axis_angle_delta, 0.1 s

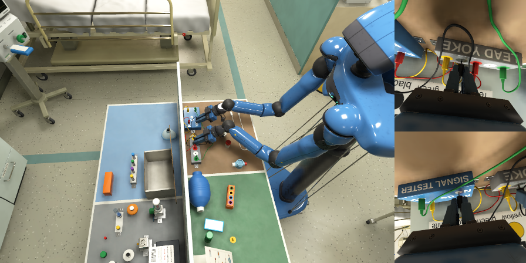R 675 -42 66, 74 26 -61, -34 94 0, 13. L 646 113 67, 74 26 -61, -33 94 0, 13. Base. Camera 502 883 1338, 10 -55 -83, -97 -25 4

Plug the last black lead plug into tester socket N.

right position: 0.0 0.0 -0.9; rotation: -0.09 0.99 0.08 0.4; gripper: 0.0
left position: 0.0 0.0 -0.9; rotation: -0.33 0.94 0.00 1.1; gripper: 0.0
base: 0.0 0.0 0.0
